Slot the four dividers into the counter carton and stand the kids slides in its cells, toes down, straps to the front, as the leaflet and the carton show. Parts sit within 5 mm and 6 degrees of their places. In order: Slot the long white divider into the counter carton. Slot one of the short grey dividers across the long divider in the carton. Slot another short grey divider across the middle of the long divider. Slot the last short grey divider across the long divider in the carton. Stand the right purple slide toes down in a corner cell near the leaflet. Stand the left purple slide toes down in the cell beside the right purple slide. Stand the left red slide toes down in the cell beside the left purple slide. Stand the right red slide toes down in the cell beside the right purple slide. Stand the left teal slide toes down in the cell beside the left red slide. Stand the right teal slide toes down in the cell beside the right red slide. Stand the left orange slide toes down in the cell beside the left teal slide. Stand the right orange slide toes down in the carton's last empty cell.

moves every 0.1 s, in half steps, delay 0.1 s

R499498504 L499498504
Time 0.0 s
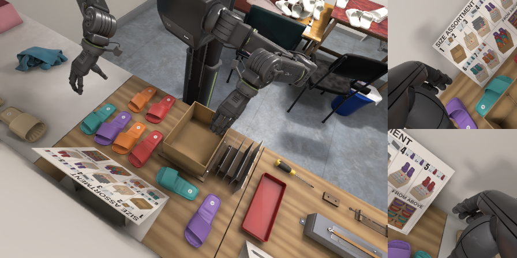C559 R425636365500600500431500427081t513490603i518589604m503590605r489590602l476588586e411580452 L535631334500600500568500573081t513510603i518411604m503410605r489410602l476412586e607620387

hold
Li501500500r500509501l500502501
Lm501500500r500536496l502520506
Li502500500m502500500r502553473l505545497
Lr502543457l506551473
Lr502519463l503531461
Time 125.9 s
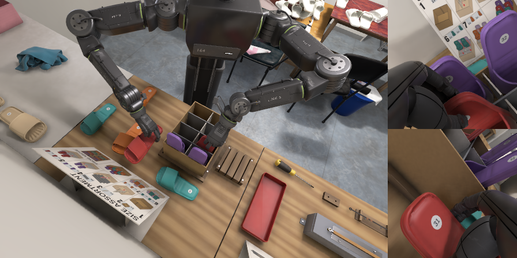C559 R469694352494599484582496443067t513501604i520580606m506581605r492535547l482535543e409620422 L531674335489599510551497586011t513476605i520452606m504452605r491464547l482465543e617602365

R483374426492536473500 Lt500505500i500493500m500493500r500501501l500500501
R489382425491540471500 Lt500509500i500487500m500489500l500501503
R498386430491542469500 Lt500506500r500501505
R509390438489542469500 Lt500502500i500494500m501494500r500501504l501502504
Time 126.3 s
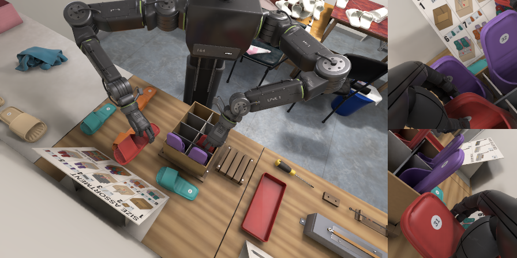C559 R467676340505598480568482429067t513501604i520580606m506581605r492535547l482535543e408616423 L531674335489599510551497586029t512483605i520441606m505441605r491465549l481466545e617602365

R517392447489542469500 L503492503l501501503
R523396454489542469500 L506464499r501501503l501501503
R528398460489542469500 L509432496500498502500e510456511
R533400465489542469500 L509400490503492505500r500500502e512436517
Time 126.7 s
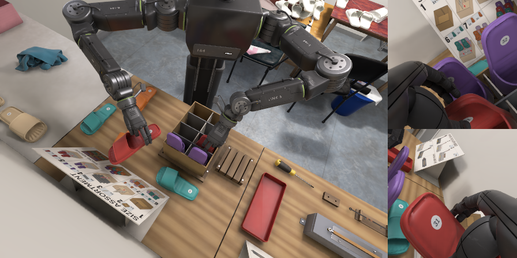C559 R470660332516595473546469417067t513501604i520580606m506581605r492535547l482535543e408615422 L531670335489599509551497586031t513483605i520439606m505439605r492466554l482467549e618600366

R538402470489542469500 L506386485508484508500r500500502l500500501
R543404473489542469500e508494465 L498388481514474512500
R545406476489542469500 L493400478519466515500r500500501
R547406476487542468500 L490410475522460518500
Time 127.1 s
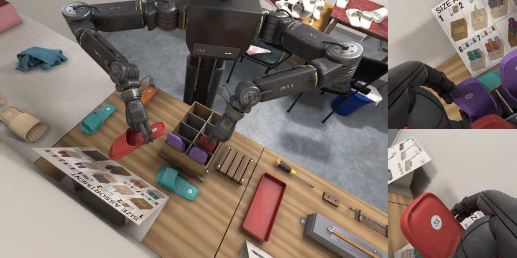C559 R476645327524590464521459411067t513501604i520580606m506581605r492535547l482535543e409614418 L531654332483598513541495591031t513483605i520439606m505439605r492466555l482468550e619590368

R547406476487544468500 L487418476524458520500
R549406477489544469500 L487420476524458520500
R548404479489544469500 L487422476524456520500e487474503
R548404479489542469500 L487422478522456520500
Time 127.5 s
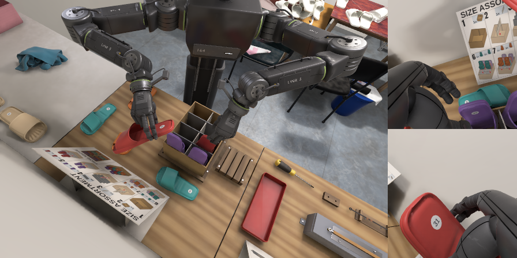C559 R483631322529584453492453412067t513501604i520580606m506581605r492535547l482535543e412614409 L528641328469593520520486597031t513483605i520439606m505439605r492466555l482468550e618587369

R548408479489540471500 L487424478522456520500
R544418482490536473500 L484426480522456520500
R536432486493530480500 L484426480522456522500
R525456492495520486500 L482428479523456522500
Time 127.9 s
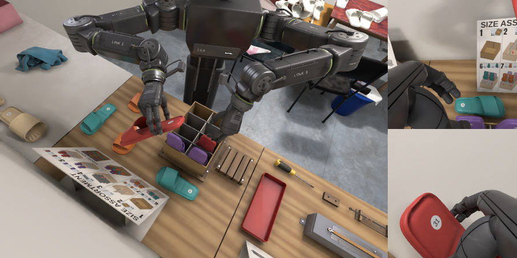C559 R490617319530577443468452418067t513501604i520580606m506581605r492535547l482535543e418613397 L525629324454586522499475597031t513483605i520439606m505439605r492466555l482468550e615583369

L482430481523456522500
L479432483524456520500e471476501
L477436484522456520500
L475440486522456520500
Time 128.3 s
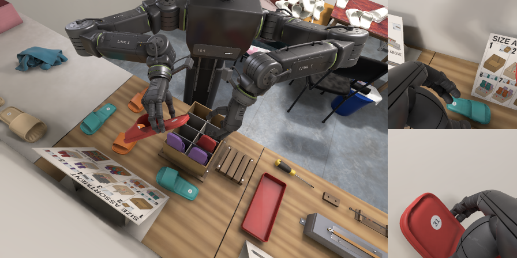C559 R492614318530575441463452420067t513501604i520580606m506581605r492535547l482535543e420612394 L522619321440578520480462590031t513483605i520439606m505439605r492466555l482468550e611579370

L472444487522456520500
L472448489522456520500
L469454491524456520500
L469456492524456520500
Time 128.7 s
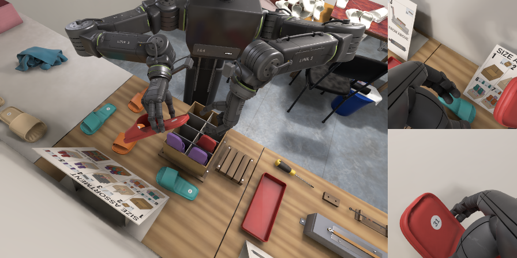C559 R491614318530575441463452421067t513501604i520580606m506581605r492535547l482535543e420612394 L517610319428569513465448578031t513483605i520439606m505439605r492466555l482468550e606576369

L468460494522458520500
L470464495518464519500
L478472497515470514500
L486482499510480511500
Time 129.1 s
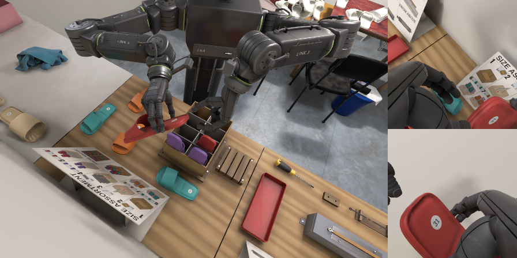C559 R491615318530575441463452420067t513501604i520580606m506581605r492535547l482535543e420612394 L511604317420560505456437564031t513483605i520439606m505439605r492466555l482468550e601574369

hold
hold
hold
hold
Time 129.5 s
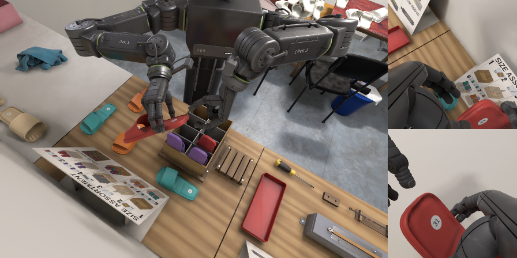C559 R491615318530575441463452420067t513501604i520580606m506581605r492535547l482535543e420612394 L510603317419558502455434560031t513483605i520439606m505439605r492466555l482468550e600574369

hold
hold
R503498503
L503498505
hold
R503498503
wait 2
L481510502499500496500e472496497
L461522499498502493500t500496500i500505500m500503500e450498494
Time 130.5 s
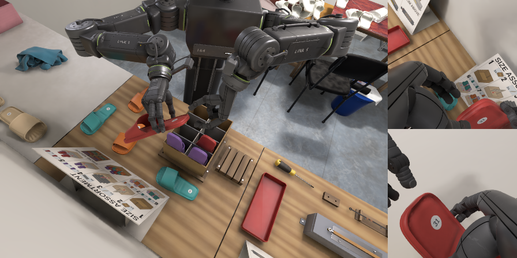C559 R492614318530575441463452420067t513501604i520580606m506581605r492535547l482535543e421612394 L510603317419558502454434560031t513483605i520439606m505439605r492466555l482468550e599574369

L447532499498502493500t500494500i500508500m500505500
L446534501t500494500i500508499m500505500
L462526503t500494500i500508499m500506500
Lt500495500i500507500m500506500
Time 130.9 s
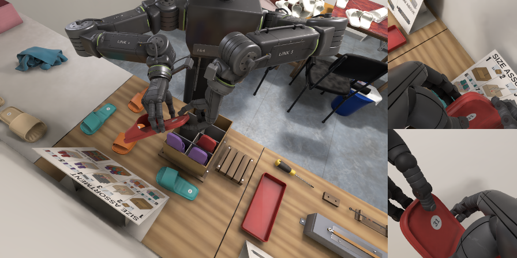C559 R491615318530575441463452420067t513501604i520580606m506581605r492535547l482535543e421612394 L502609316421561502453436561017t513476605i520448605m505445606r492466555l482468550e591574368

Lt500495500i500505500m500506500
Lt500494500i500501500m500506500
Lt500499499i500500499m500506499
Lt500497499i500503499m500501499
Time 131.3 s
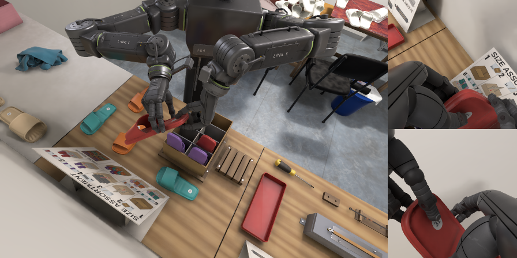C559 R492614318530575441463452420067t513501604i520580606m505581605r492535547l482535543e421612394 L501609316421561502453436561010t513473605i520450606m506451606r492466555l482468550e590575368

Lt501491497i499507498m499503498r500500499l500500499
Rt500512501i499494501m500493500r500501499 Lt501485496i498508498m499505498r500500498l501500498
Rt500504500i500498500m500498500r500501500 Lt502482494i498509497m499507497r500500497
Rt500499500i500501500m500501500r500499500 L503498503l501500498
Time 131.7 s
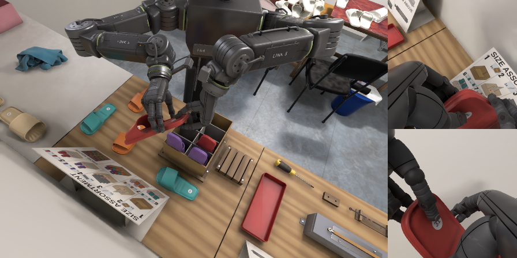C559 R492615318530575441463452420068t513500604i519580606m505581605r492536547l482535543e421612394 L501609316421561502453436561008t512471605i520451606m505451606r492466553l483467549e590575368

Rt500499500m500502500r500499500 Li498510496r500500498l500500498
Rt500499500i500502500m500502500 Lr500500498l500500498
Rt500498500i500503500m500503500 Lr500500498l500500498
Rt500493500i500504500m500505500r500500501l500500501
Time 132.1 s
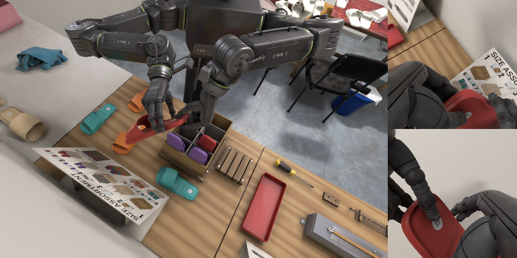C559 R492615318530575441463452420073t513497604i520583605m505584605r492535547l482535543e421612394 L501609316421561502453436561007t512471605i520452606m505451605r492467551l482467546e590575368

Rt500491499i500505499m500506500r500499503l501498502 Lr500500498l500499498
Rt500494499m500504500l500498504
Rt500498500r500499505l500499503
Ri500501500r500500504 Lt502484494r500499499l500499499
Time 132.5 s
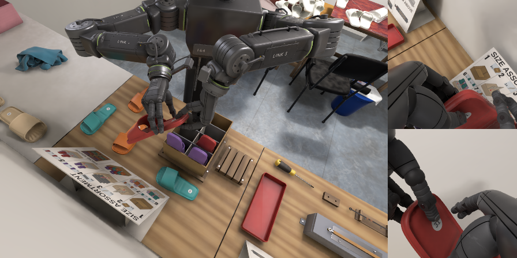C559 R492614318530575441463452420081t513489603i520588604m505589605r492533551l482533546e421612394 L501609316421561502453436561007t512472605i520452606m505451605r492467549l482466544e590575368

Ri500501500r500500503l500500501
Rr500500503l500500501
Rr500500502l500500501 Lr499499499l500499499
Rl500500501
Rl500500501
Rl501500502 L506500501
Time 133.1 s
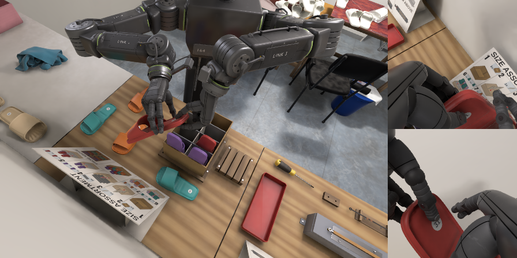C559 R492615318530575441463452420081t513490603i520589604m505589605r492534555l482533548e421612394 L501609316421561502453436561007t512472605i520452606m505451605r491465548l482465543e590575368

L516512500497506497500r500499499
R501494506 L531526501494512492500
R495476521e491486510 L537530517489522487500
R484454539500498500500t500505501i500497501m500498500e480472530 L539528536484532482500
R476442556499492504500i500495501m500495500 L535524552480538479500
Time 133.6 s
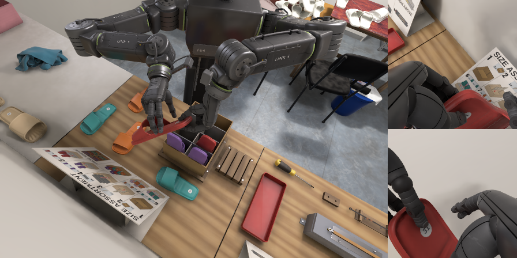C559 R491613319530575441463452420081t513490603i520589604m505589605r492534555l482533550e419611395 L505613317424564505455441567007t512472605i520452606m505451605r491464547l482465543e595575368

R473448561499484506500t500504501 L529520558479542476500
R481488543498472510500t500504501i500499500m500499500 L525518558479542476500
R492534517499462514500t500501500i500499500m500499500 L520518554479542476500
R501570494498456518500m500499500 L517520549479542476500
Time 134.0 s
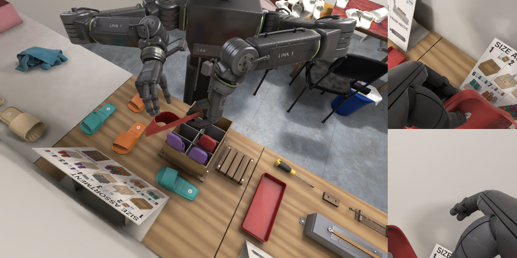C559 R487607327533576443472450418076t513496605i520584605m505585605r492534555l482533550e414609405 L509617326434574513464454581007t512472605i520452606m505451605r491464547l482465543e601574369

R506586483498454518500 L513520546479544476500
R509592480498452518500 L510518546479544476500e506488508
R511592480496452517500i500501500 L505516547479544476500
R511590482496452517500 L501514546479542476500
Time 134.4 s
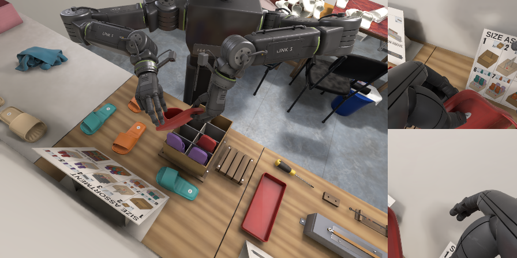C559 R488620324538579451498448414076t513495604i520583606m505584605r492534555l482533550e412613410 L511620333448583517480468593007t512472605i520452606m505451605r491464547l482465543e602572371

R511590482496452517500 L497516545479542476500
R511590480498452518500 L496516540479542476500
R511590480498452518500 L495516540479542476500
R511588480498452518500 L495516540479542476500t501484495
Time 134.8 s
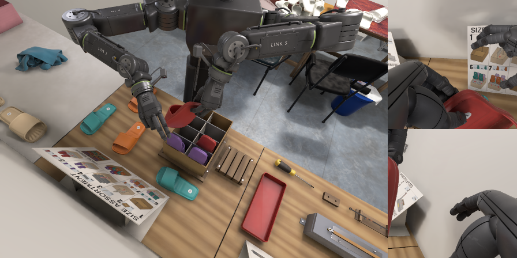C559 R490635321542582461525448418076t513495604i520584606m505584605r492534555l482533550e412615410 L511623339463591517498481598007t512472605i520452606m505451605r491464547l482465543e601571371

R509586480496452517500 L495514540479542476500
R509584480496454517500 L496514542478544478500e486488507
R508584477495454519500 L494516542478544478500
R510584478495454519500 L494516542478544478500
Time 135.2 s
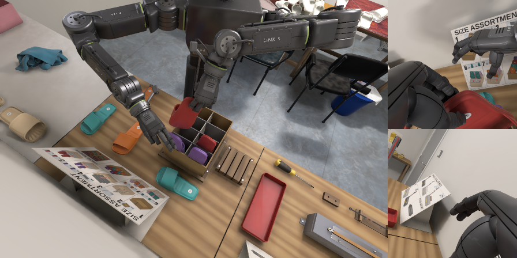C559 R491649318543586471550451428076t513495604i520584606m505584605r492534555l482533550e415616404 L510626345479597513519491598007t511472605i520452606m505451605r491464547l482465543e599569372

R513586480496452517500 L494516542479542476500
R515586481496452516500e541562450 L494518542479542476500
R515588481496452516500e548562446 L495524540481540477500
R515590481496452517500e552554445 L495538530484532482500
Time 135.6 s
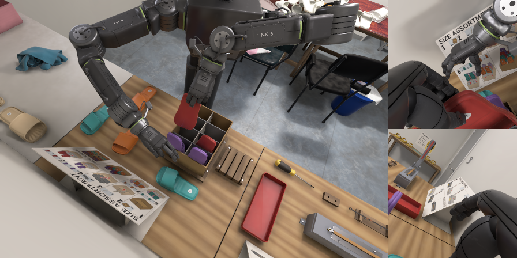C559 R492663315540589480570456444076t513495604i520584606m505584605r492534555l482533550e420625397 L510629351493600505540498592007t511472605i520452605m505451605r491464547l482465543e596567373

R515594481496452517500 L496550517490520489500
R515602481496454517500 L498544508495510495500
R512608482496458516500
R511602488497470512500
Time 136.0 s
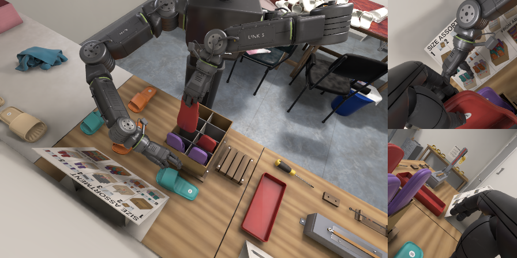C559 R494678312536593488586462465076t513495604i520584606m505584605r492534555l482533550e430634388 L509636353500600500550500587007t511472605i520452605m505451605r491464547l482465543e593569372

R507588496
R504558501
hold
R501510502
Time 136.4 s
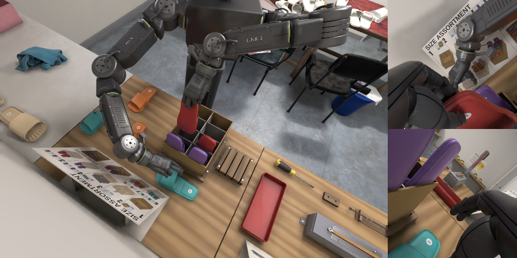C559 R495691310534594491590465474076t513495604i520584606m505584605r492534555l482533550e436640385 L509637353500600500550500586007t511472605i520452605m505451605r491464547l482465543e593569372

R501502502500500502500
hold
hold
R501528502e512506495 L499524498502496499500
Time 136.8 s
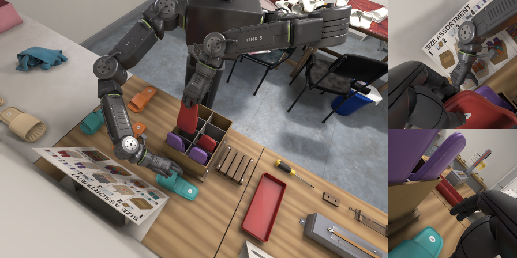C559 R495692310533594491590466475076t513495604i520584606m505584605r492534555l482533550e436640385 L509637353500600500550500586007t511472605i520452605m505451605r491464547l482465543e593569372

R501556502498500501500e522522495 L496552493507492498500
R501578502 L494584490507492498500
R501582502 L494600490e466550471
R501576502 L496608493500498498500t503483494e464556471
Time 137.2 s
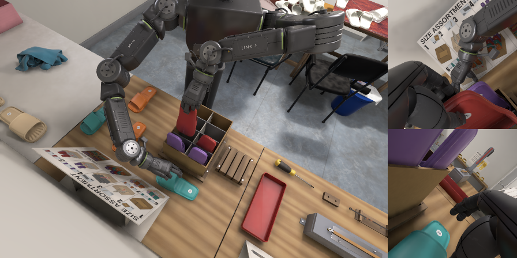C559 R495702310533594491590466475076t513495604i520584606m505584605r492534555l482533550e439644385 L508647351501600503547497588007t511472605i520452605m505451605r491464547l482465543e589574368

R503566505500502502500t500504500i500498500m500498500 L495608497e461558474
R503544505t500510500i500492500m500492500 L492600500497500495500
R501524504t500513500i500489500m500488500 L489590503494500492500
Rt500511500i500490500m500488500 L486580505493500488500e453558482
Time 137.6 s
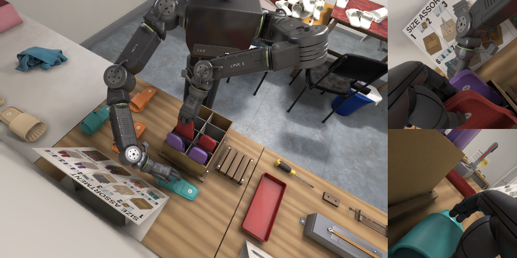C559 R495710310533594490590466474060t513504604i520576606m505577605r492534555l482533550e443648384 L506663350504600502547496588007t512472605i520452605m505451605r491464547l482465543e583582365

Rt500506500i500496500m500495500 L488568507493500488500e463562483
Rt500505500i500501500m500499500 L492546506e474550488
Rt500511500i500498500m500497499r500500498l500500499 L497526505e487532493
Rt501516499i500494500m500494499l500500498
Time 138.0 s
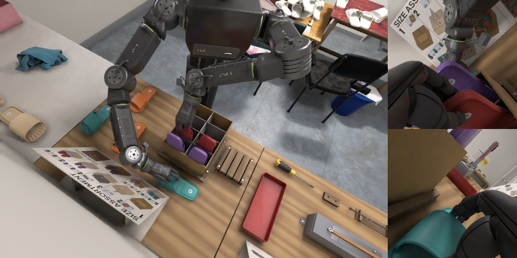C559 R494711311532594490590466474055t513507604i520575606m505574605r492534555l482533549e443648384 L505672351509600499547496588007t512472605i520452605m505451605r491464547l482465543e578590363

Rt501516499i500492500m500492499r500500497
Ri500491500m500491499l500500498
Rt500515498r500500498l501500498
Rr500500498
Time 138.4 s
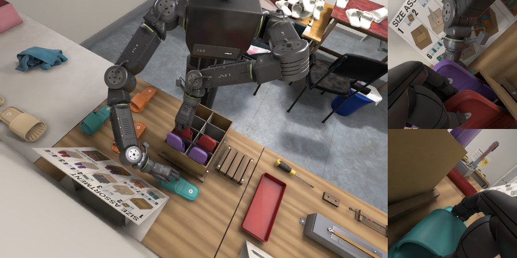C559 R494711311532594490590466474051t513509605i520574605m506572605r492533552l482533547e443648384 L505672351509600499547497588007t512472605i520452605m505451605r491464547l482465543e578591363

Ri499492500r500500498l500500498
hold
Rt501515498r500500498l500500498
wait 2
Rt502515499r500501499l500501499 L502500500499500496500e499508498
L502504500498500493500e495514497
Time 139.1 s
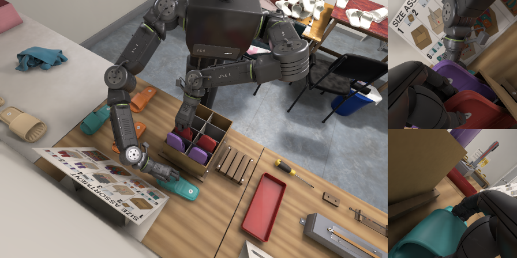C559 R494711311532594490590466474051t513509604i520574605m506572605r492533549l482533544e443648384 L505672351509600499547497588007t512472605i520452605m505451605r491464547l482465543e578591363

L502506500496500493500e495522495
L501506502
Rr499501499l500501499 L501506502e501526494
L501506502499500498500e506530493
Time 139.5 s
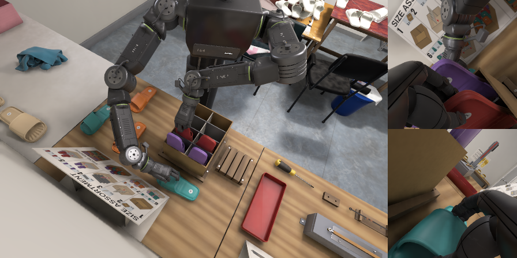C559 R494711310532594490590466474051t513509605i520574605m506572605r492534548l482534543e443648384 L505673351513599497547496588007t512472605i520452605m505451605r491464547l482465543e577594362

Le510534492
L504504501
hold
Rm499494499r500501499
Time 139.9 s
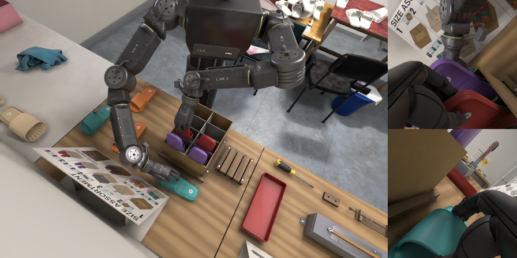C559 R494711311532594490591466474051t513509605i520574605m506572605r491535547l482535543e443648384 L505674351514599497546496589007t512472605i520452605m505451605r491464547l482465543e578598361

L501502502
hold
hold
hold
R504464501 Lt502491497i499505498m500504498
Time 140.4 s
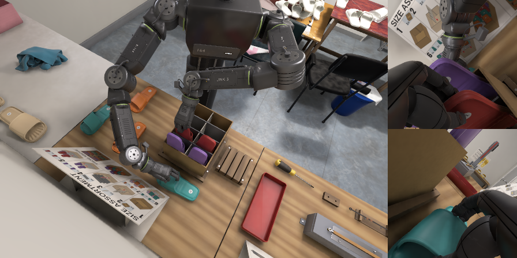C559 R494711311532594490591466474051t513509605i519574605m505572605r491536547l482535542e443648384 L505674351514599497546496589007t512472605i520452605m505451605r491464547l482465543e578598361

R503426503 Lt500501500i500501500m500501500
R503386503496500499500 Li500499500m500499500
R502362509493500496500e439434514 Lt500501500i500498500m500498500
R503350515483500494500 Lt500501500i500497500m500497500
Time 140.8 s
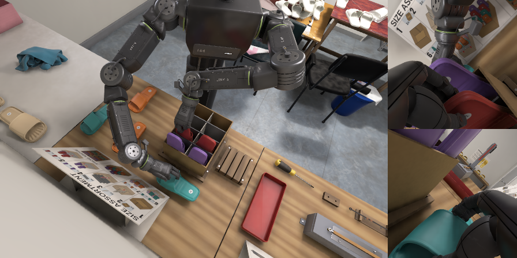C559 R495700310532594489590466474050t513510605i520574605m505570605r491536547l482535542e437642386 L505674351514599497546496588011t511474605i520451606m505451605r491464547l482465543e578598361

R505346524474500490500 Lt500502500i500497500m500497500
R509348533464500485500t500515498i500491500m500496500 Lt501507500i500491500m500492500r500500502l500501503
R509350539457502483500 Lt501508500i500490500m500491500r500501503
R511352542451502482500e442468562 Lr500502506l501502505
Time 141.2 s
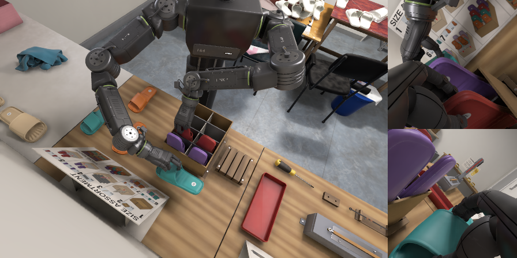C559 R495677313537590476588458479050t513510605i520574605m505570605r491536547l482535542e426634393 L505674351514599497546496588021t512478605i520445606m505444605r491464548l482465544e578598361

R511354542449502482500e448472563 L501494502l500501503
R511356542449502480500e457478558 L499466504r500500503l500500502
R513362540449502480500e465482553 L498432501500498502500t501500500m501500500r500500502l500500501
R512378536455500483500e476492541 L512404493505494505500r500500502l500500501
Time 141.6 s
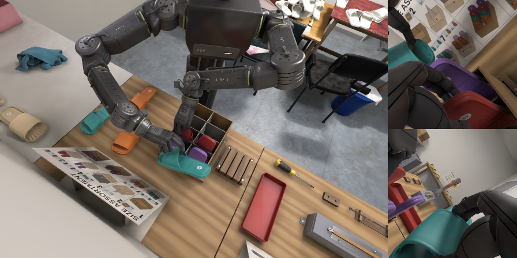C559 R497654319544577453584446490049t512510605i520574605m505570605r491536547l482535542e418629403 L504672351514599497546496588031t512483605i520439606m505439605r492466553l482467548e579596361

R509400529464500487500e482492531 L535392482510486509500
R507434520475500492500e491500519 L569402463517478514500r500500501l501500501
R506464510487500495500 L597420449522470520500
L610436438527466523500
